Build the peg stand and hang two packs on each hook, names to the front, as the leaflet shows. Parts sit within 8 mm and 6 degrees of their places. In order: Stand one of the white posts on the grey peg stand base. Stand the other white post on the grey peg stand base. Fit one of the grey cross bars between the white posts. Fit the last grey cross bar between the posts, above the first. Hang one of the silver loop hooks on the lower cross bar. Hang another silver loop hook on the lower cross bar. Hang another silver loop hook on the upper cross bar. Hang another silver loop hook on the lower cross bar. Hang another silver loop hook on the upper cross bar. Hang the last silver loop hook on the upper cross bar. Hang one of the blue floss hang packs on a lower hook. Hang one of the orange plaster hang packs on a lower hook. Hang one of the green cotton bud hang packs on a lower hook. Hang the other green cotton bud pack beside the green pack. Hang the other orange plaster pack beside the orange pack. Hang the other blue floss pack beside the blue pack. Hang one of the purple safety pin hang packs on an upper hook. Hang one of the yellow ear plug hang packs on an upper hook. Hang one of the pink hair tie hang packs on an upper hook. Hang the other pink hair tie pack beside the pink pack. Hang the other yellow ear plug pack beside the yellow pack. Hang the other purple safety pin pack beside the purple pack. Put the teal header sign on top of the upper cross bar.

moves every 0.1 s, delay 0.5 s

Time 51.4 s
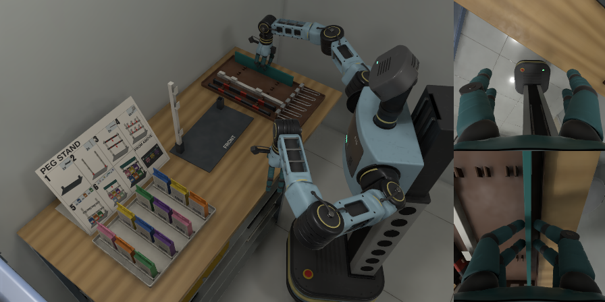C551 R543797625499600499559502581015t519484631i519515631m481515631r481485631e605730580 L538761441495600506509494599112t519566631i519434631m481434631r481566631e554707362

R501483499
R497471494499500499500
R492463486499500498500
R483460471497500495500
R474462454496500492500
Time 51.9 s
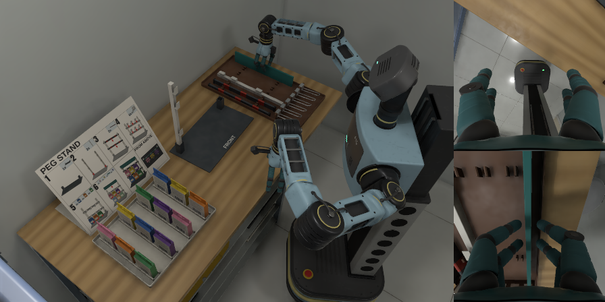C551 R543796625499600499559502581022t519481631i519519631m481519631r481481631e605730580 L538761441495600506509494599112t519566631i519434631m481434631r481566631e554707362

R470465439495500490500e473483490
R471469429495500489500e475483489
R478473423495500490500e481484491
R485477419496500491500
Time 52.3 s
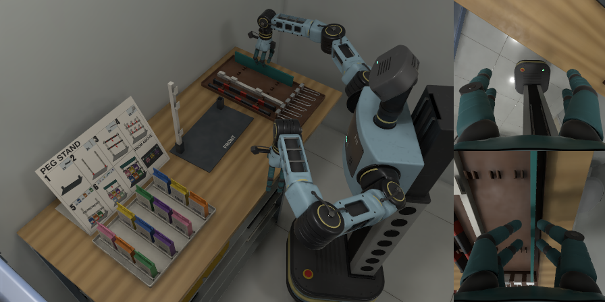C551 R541787623500600498559502581022t519481631i519519631m481519631r481481631e605728580 L539761441495600506509494599112t519566631i519434631m481434631r481566631e554707362

R491480417496500493500
R496483416497500494500
R501485415498500497500
R505487414499500500500
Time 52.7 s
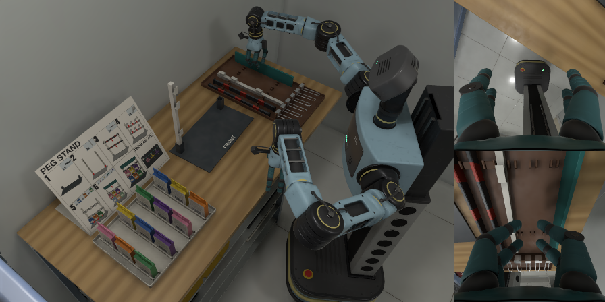C551 R531775600512599493559499581022t519481631i519519631m481519631r481481631e597722577 L538761441495600506509494599112t519566631i519434631m481434631r481566631e554707362

R510488415501500503500e502491499
R514487415502500506500
R516485416503500508500
R519484417504500510500
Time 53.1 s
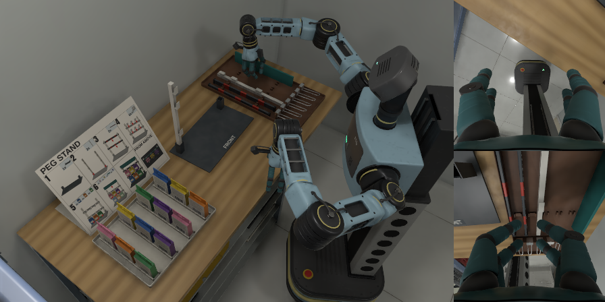C551 R529769573518598491559497581022t519481631i519519631m481519631r481481631e596719576 L538761441495600506509494599112t519566631i519434631m481434631r481566631e554707362

R519483426504500510500
R517484440504500509500
R512487459502500507500
R508493477
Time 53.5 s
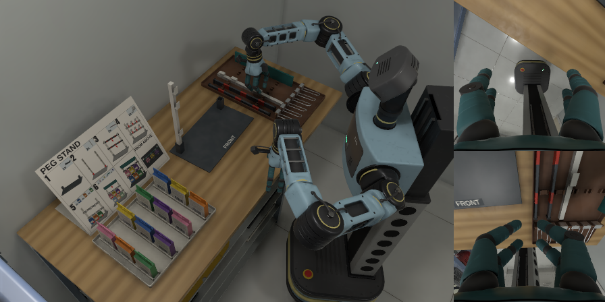C551 R531766549514599494559497581022t519481631i519519631m481519631r481481631e597717576 L538761441495600506509494599112t519566631i519434631m481434631r481566631e554707362

hold
hold
hold
hold
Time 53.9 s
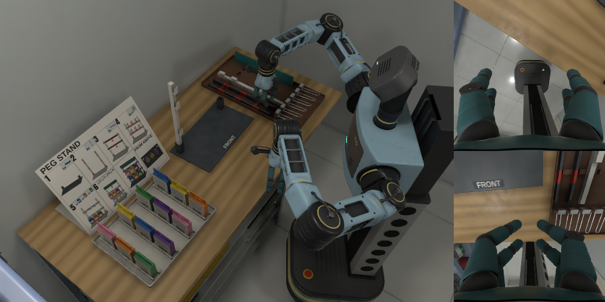C551 R537760525501600500559499581022t519481631i519519631m481519631r481481631e595712574 L538761441495600506509494599112t519566631i519434631m481434631r481566631e554707362

R501500498
R503501494497500499500e501498500
R507504485491500498500e502500501
R512507474483500496500e505504503
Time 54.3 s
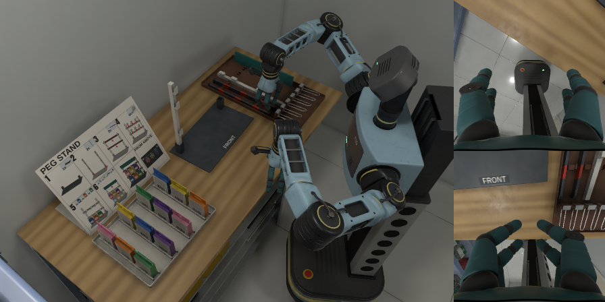C551 R538759523500600500559500581022t519481631i519519631m481519631r481481631e595712574 L538761441495600506509494599112t519566631i519434631m481434631r481566631e554707362

R518508461474501494500e508509506
R522505450466503491500e509513507
R526498440458506489500e512517509
R526487433451511487500e515521510
R522473431445518484500e519524511
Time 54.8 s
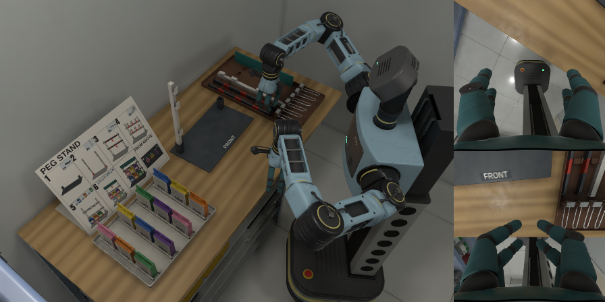C551 R539761519502600492559505581022t519481631i519519631m481519631r481481631e595712574 L538761441495600506509494599112t519566631i519434631m481434631r481566631e554707362

R513458436441526480500e523525511
R498446448439534476500e527525511
R480441467439543471500e530525509
R458444490442551466500
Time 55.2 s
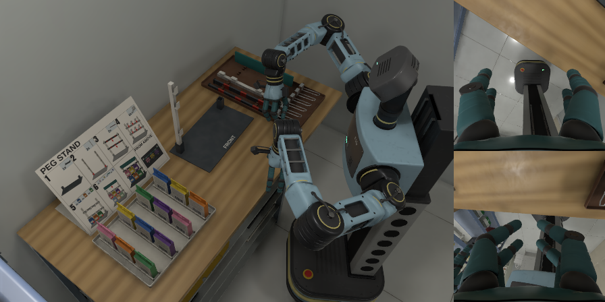C551 R547761500511587451565531569022t519481631i519520631m481520631r481481631e599717577 L538761441495600506509494599112t519566631i519434631m481434631r481566631e554707362

R436455513449557462500
R419471532460560462500
R411488545473560462500
R416504552484558462500e489492498
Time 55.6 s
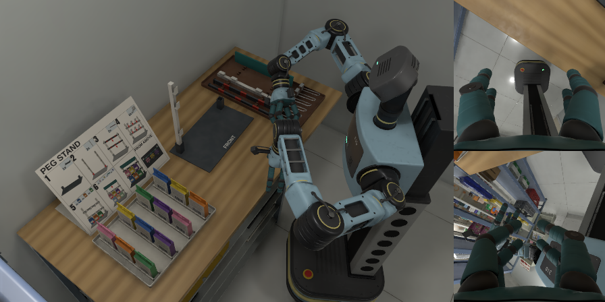C551 R549747481505543410586543526022t519481631i519520631m481520631r481481631e604722579 L538761441495600506509494599112t519566631i519434631m481434631r481566631e554707362

R430517555492554460500e483486496
R451532555498549456500e481485495
R475543551503544452500e479485494
R499549544506538450500e479484493
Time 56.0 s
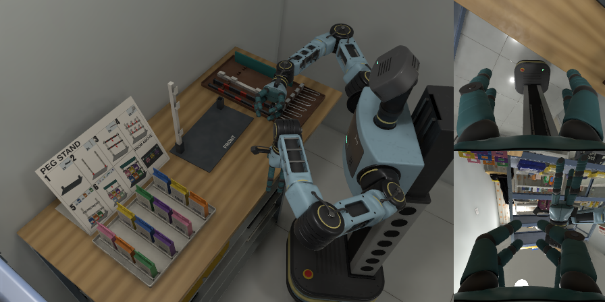C551 R523732486446500416584493447022t519481631i519520631m481520631r481481631e611729581 L539761441495600506509494599112t519566631i519434631m481434631r481566631e554707362

R521549535509531449500e479483492
R538544527511524449500e479483491
R551535520512518450500e480484491
R558525516512515453500
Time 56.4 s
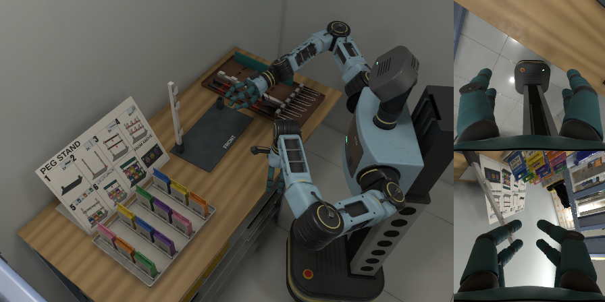C551 R503738503416524451538463415022t519481631i519520631m481520631r481481631e607725580 L538761441495600506509494599112t519566631i519434631m481434631r481566631e554707362

R558515513509513456500
R554506512506514459500
R546499510502517463500
R536494508500518469500
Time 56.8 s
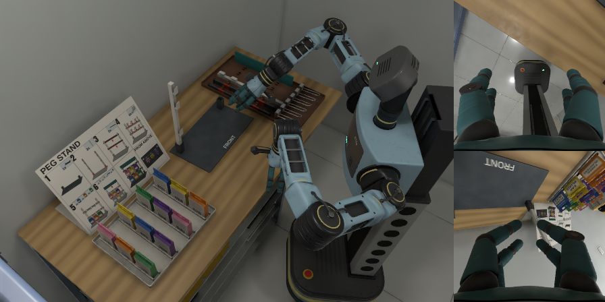C551 R509755515432572483486465408022t519481631i519520631m481520631r481481631e602721578 L538761441495600506509494599112t519566631i519434631m481434631r481566631e554707362

R526493505499516476500
R517494503499512484500
R510496502500507491500e494501498
hold
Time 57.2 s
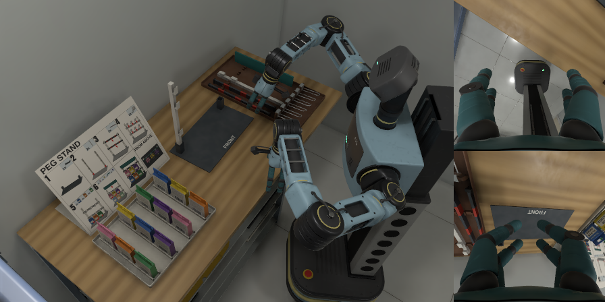C551 R528761521472596498459487410022t519481631i519520631m481520631r481481631e597717576 L539761441495600506509494599112t519566631i519434631m481434631r481566631e554707362

R502499500500501498500
hold
R501499499
hold
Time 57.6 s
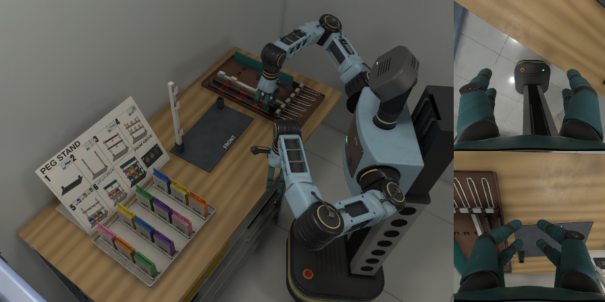C551 R537760523497600500442498418022t519481631i519520631m481520631r481481631e594714574 L538761441495600506509494599112t519566631i519434631m481434631r481566631e554707362

R499501502t500496500i500503500m500504500r500496500
R491509510
R482518523501501501500m500503500
R473526540501502501500
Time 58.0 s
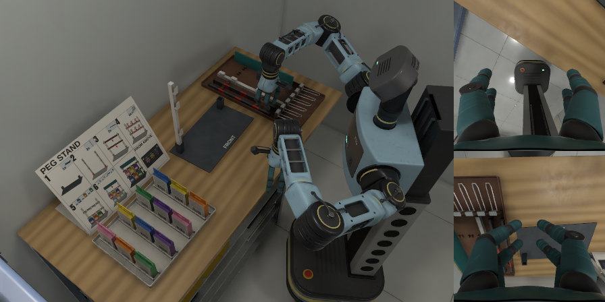C551 R538759523500600500441500419022t519481631i519520631m481520631r481481631e593715574 L538761441495600506509494599112t519566631i519434631m481434631r481566631e554707362

R469530555501503501500
R470531567
R474529574501502501500
R479527578e508511505
R484525580e507509504
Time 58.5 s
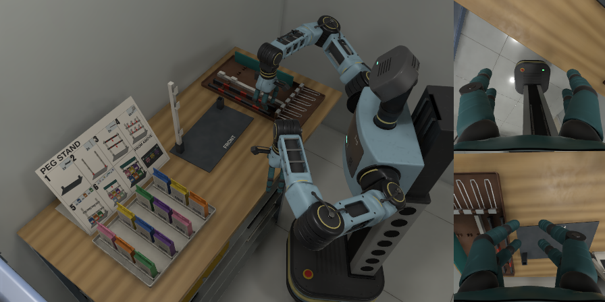C551 R535762526500600500441500419029t519477631i519522631m481523631r481478631e593716574 L539761441495600506509494599112t519566631i519434631m481434631r481566631e554707362

R489525581502499501500e503507502
R493525582502498501500
R499526581
R504525576501498500500
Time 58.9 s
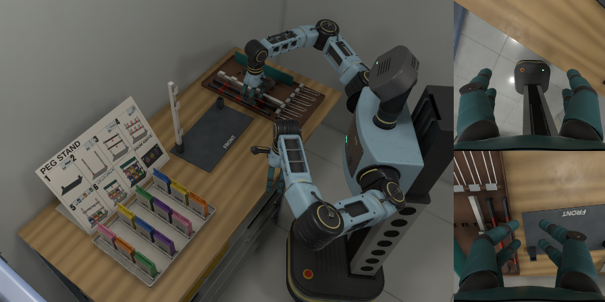C551 R524773549500600500439500421029t519477631i519523631m481523631r481477631e595722576 L538761441495600506509494599112t519566631i519434631m481434631r481566631e554707362

R507522562501498500500
R508517545
R506510526502498501500
hold
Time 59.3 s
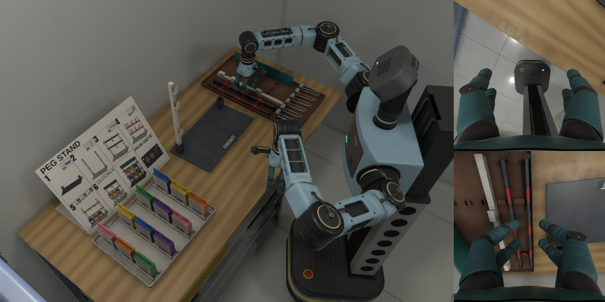C551 R520780572500600500439500421029t519477631i519523631m481523631r481477631e596724577 L539761441495600506509494599112t519566631i519434631m481434631r481566631e554707362

hold
hold
hold
R501509499
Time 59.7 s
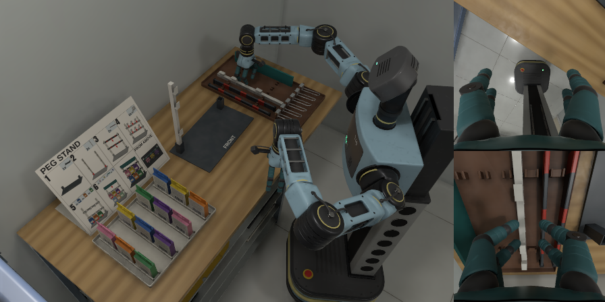C551 R521789595501600499441500419029t519477631i519523631m481523631r481477631e595728577 L538761441495600506509494599112t519566631i519434631m481434631r481566631e554707362

R502519500
R502528500
R502531500e495505498
R502529499
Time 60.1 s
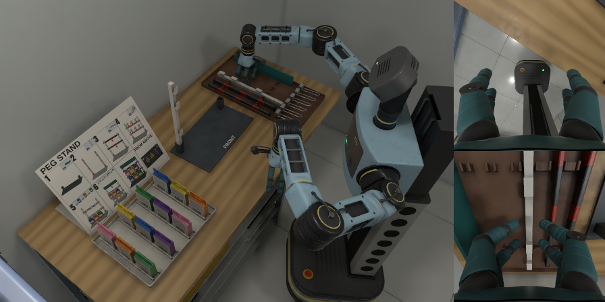C551 R522790597500600501442501419029t519477631i519523631m481523631r481477631e596728577 L538761441495600506509494599112t519566631i519434631m481434631r481566631e554707362

R502524499500500500500
R502516499
hold
hold
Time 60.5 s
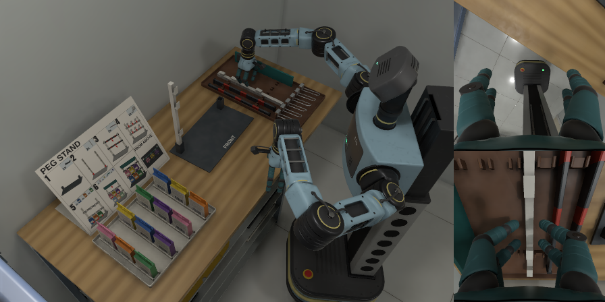C551 R522796597500600501442501419029t519477631i519523631m481523631r481477631e595729577 L538761441495600506509494599112t519566631i519434631m481434631r481566631e554707362

hold
hold
Rt500505500i500494500m500495500r500506500
hold
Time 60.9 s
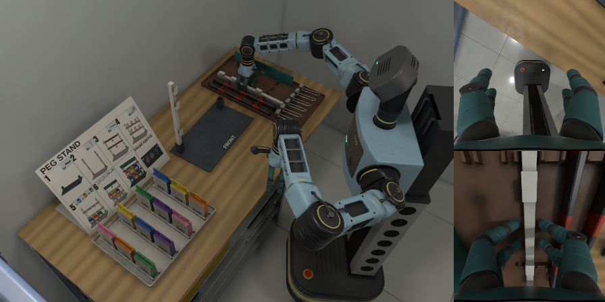C551 R522804597501600501442501419029t519477631i519523631m481523631r481477631e594731577 L538761441495600506509494599112t519566631i519434631m481434631r481566631e554707362

Rt500505500i500494500m500495500
Rt500505500i500494500m500495500r500506500
Rt500505500i500494500m500495500r500506500
Rt500505500i500497500m500495500r500506500
Rt500505500i500500499m500495500r500501500
Rt500506498i500488496m500490497r500511496
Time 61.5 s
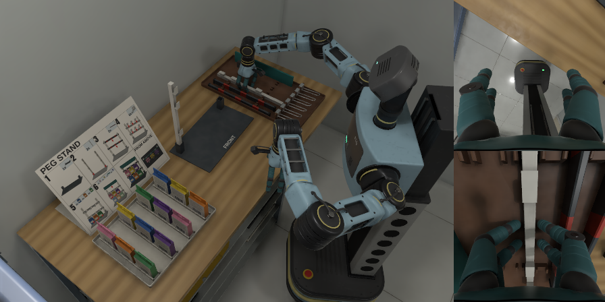C551 R522804597500600501442501419021t519481631i519518631m481519631r481482631e594731577 L538761441495600506509494599112t519566631i519434631m481434631r481566631e554707362

Rt500517491i500469483m500472485r500529484
Rt500528482i500456468m500458469r500542469
Rt500530480i500455463m500456464r500544464
Ri500455463
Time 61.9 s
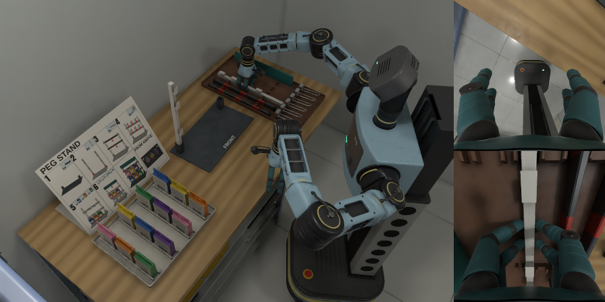C551 R522804597500600501442501419013t519486632i519516632m481515632r481486632e594731577 L539761441495600506509494599112t519566631i519434631m481434631r481566631e554707362

hold
hold
hold
hold
hold
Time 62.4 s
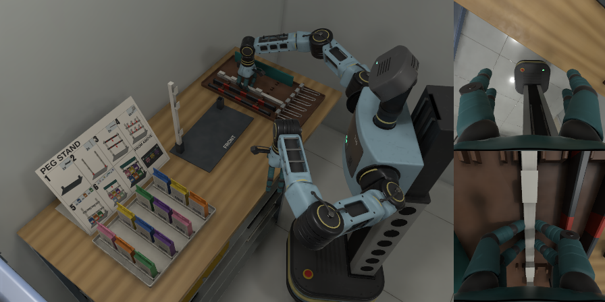C551 R522805597500600501442501419009t519488630i519513631m481513631r481488631e594731577 L538761441495600506509494599112t519566631i519434631m481434631r481566631e554707362

hold
R501494499
R501486499
R500474498
R500463498501501500500
R495450494509502500500
R487439487523505499500
R479431477536507501500t499528482m500457464
R473428468545508505500e480471487
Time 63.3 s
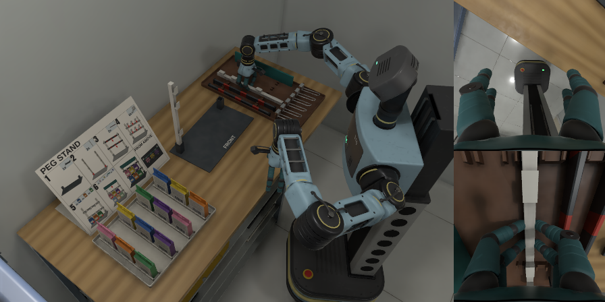C551 R522801598500600501442501419009t519488630i519513631m481513631r481488631e595730577 L538761441495600506509494599112t519566631i519434631m481434631r481566631e554707362

R471429461548506512500e477470484
R470431456547503520500
R470436453543497528500
R471440451536491535500
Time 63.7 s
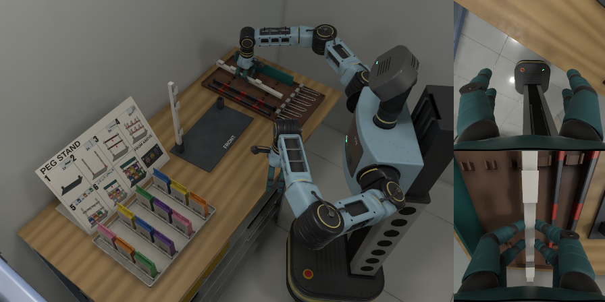C551 R519784595501598520439517423009t519488630i519513631m481513631r481488631e594725576 L539761441495600506509494599112t519566631i519434631m481434631r481566631e554707362

R472448453529484540500
R475456456521478544500
R478466463515473545500e519509512
R482475471510470544500e528515517
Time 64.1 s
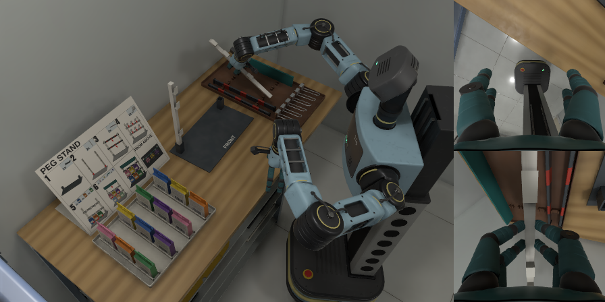C551 R508761583487573567429540442009t518488630i519513631m481513631r481488631e588716572 L538761441495600506509494599112t519566631i519434631m481434631r481566631e554707362

R486485479507471539500e528524517
R491493486505475531500e527528516
R495498492504482522500
hold
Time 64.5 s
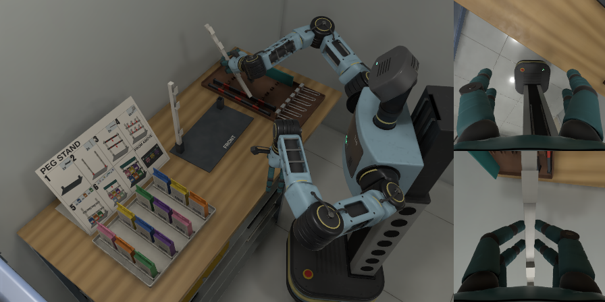C551 R499745569445536576426523436009t518488630i519513631m481513631r481488631e590716573 L538761441495600506509494599112t519566631i519434631m481434631r481566631e554707362

hold
hold
Rt501528483m500456463
hold
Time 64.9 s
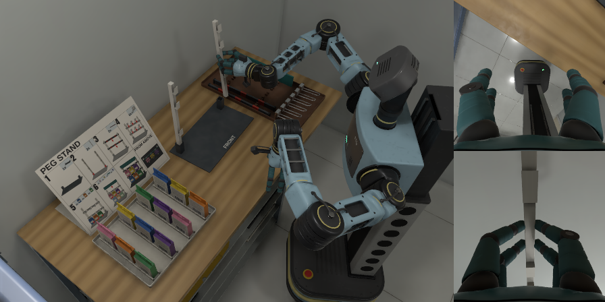C551 R494740564418505557443502418009t518488630i519513631m481513631r481488631e599723578 L538761441495600506509494599112t519566631i519434631m481434631r481566631e554707362

R501500499500499500500
R501506500500497501500
R502512500500496501500
R502515500500496501500
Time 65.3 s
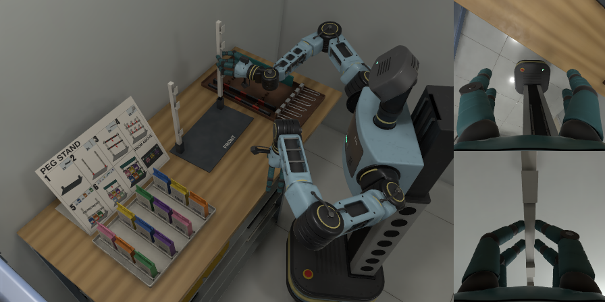C551 R493740563416500554446500416009t518488630i519513631m481513631r481488631e600725578 L538761441495600506509494599112t519566631i519434631m481434631r481566631e554707362

R501514500
R501515500
R501518499
R501523499
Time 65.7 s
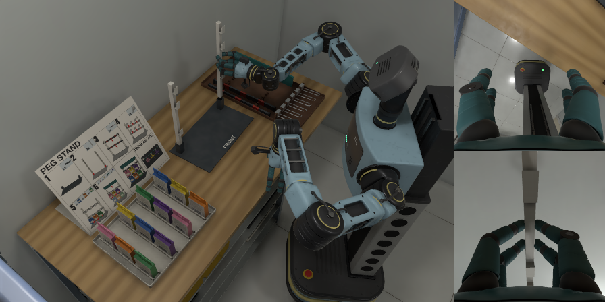C551 R493742564415500552448500415009t519488630i519513631m481513631r481488631e601726579 L538761441495600506509494599112t519566631i519434631m481434631r481566631e554707362

R501527499
R501528499
R501526499
R501518499
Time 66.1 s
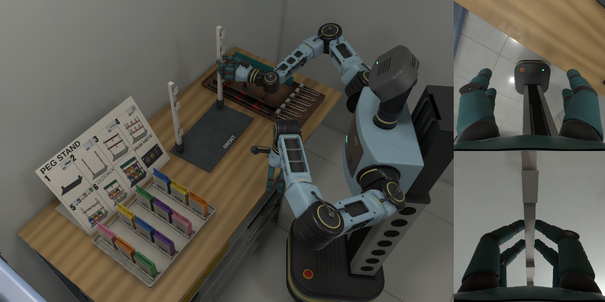C551 R493748564414500550450500414009t519488630i519513631m481513631r481488631e601727579 L538761441495600506509494599112t519566631i519434631m481434631r481566631e554707362

hold
hold
hold
hold
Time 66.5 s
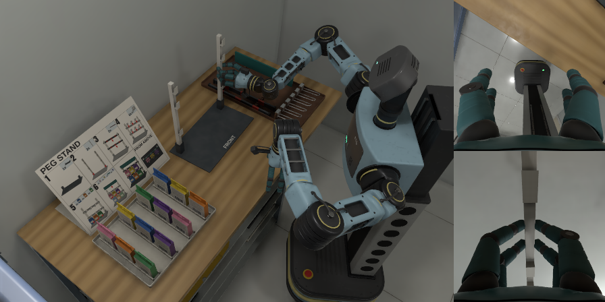C551 R493756564414500550450500414009t519488630i519513631m481513631r481488631e599729578 L538761441495600506509494599112t519566631i519434631m481434631r481566631e554707362

Rt500521488i500463474m500463474r500535476
Rt500508497i500486494m500486494r500513494
Rt500499500i500501500m500501500r500499500
Rt500497500i500503500m500503500r500497500
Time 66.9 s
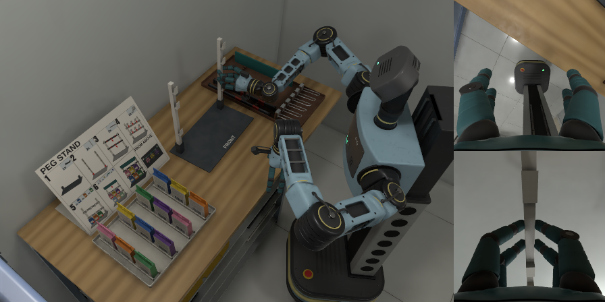C551 R494758564414499550450500414009t519488630i519513631m481513631r481488631e598730578 L539761441495600506509494599112t519566631i519434631m481434631r481566631e554707362

Rt500495500i500505500m500505500r500495500
Rt500491500i500509499m500509499r500490499
Rt500492501r500491500
Rt500495501i500505500m500504500r500494500
Ri500501500
hold
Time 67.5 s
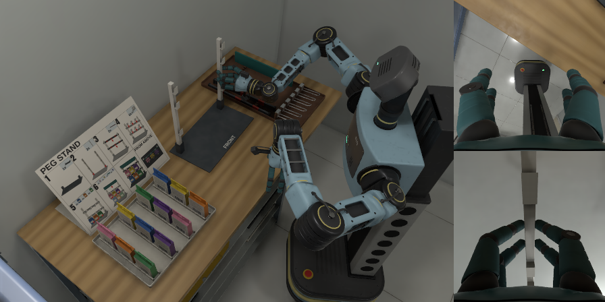C551 R493759564414499550450500414015t519485630i519516631m481516631r481485631e598730578 L538761441495600506509494599112t519566631i519434631m481434631r481566631e554707362

R502499499
R510499494
R519499489
R527500484
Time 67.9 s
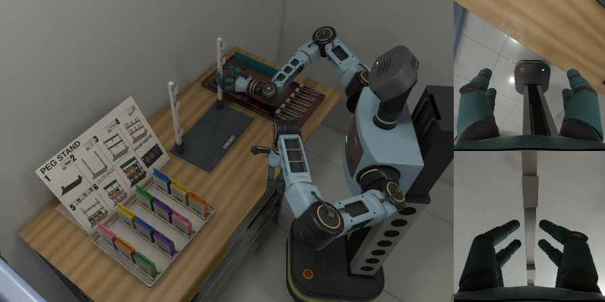C551 R493759564414499550450500414030t519477631i519524631m481523631r481477631e598730578 L539761441495600506509494599112t519566631i519434631m481434631r481566631e554707362

R531501482499502498500
R532504485493508490500
R531508492487515480500
R528509500482519470500
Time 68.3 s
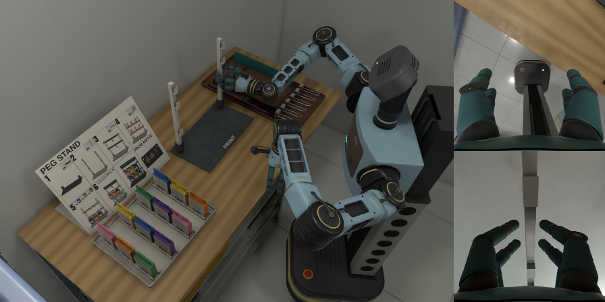C551 R494760563414500550450500414030t519477631i519523631m481523631r481477631e598730578 L538761441495600506509494599112t519566631i519434631m481434631r481566631e554707362

R525508509478519463500
R522507517474515460500
R518507524471510459500
R512509531468505460500
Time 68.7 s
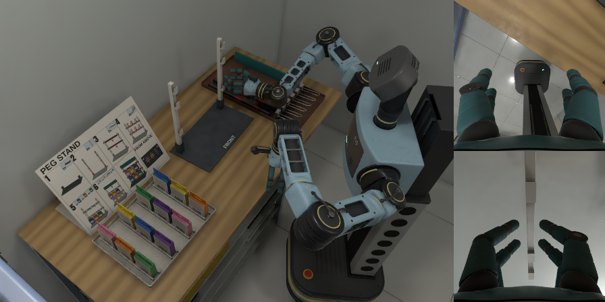C551 R505761558416507554446499416030t519477631i519523631m481523631r481477631e602731579 L539761441495600506509494599112t519566631i519434631m481434631r481566631e554707362

R505513537466500461500
R496521544465496463500
R488529549465493466500
R481538550468492472500e456497485
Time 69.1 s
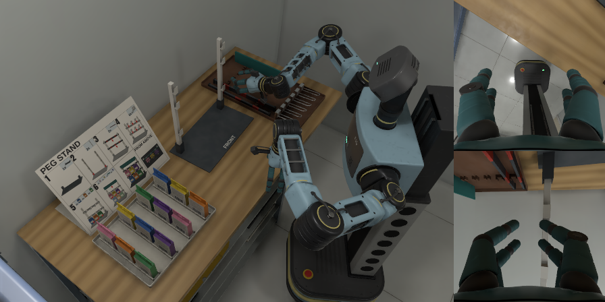C551 R513765562440551562431505428030t519477631i519523631m481523631r481477631e603727579 L538761441495600506509494599112t519566631i519434631m481434631r481566631e554707362

R477541548472492477500e442502476
R478537540480494485500e441507472
R483529529487495490500
R490518516
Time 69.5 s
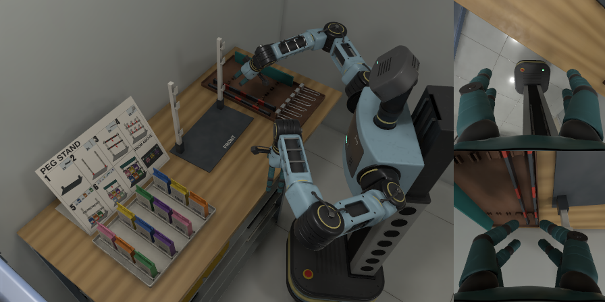C551 R515770573469586540433510426030t519477631i519523631m481523631r481477631e603726579 L539761441495600506509494599112t519566631i519434631m481434631r481566631e554707362

hold
hold
R501500500501500500500
hold
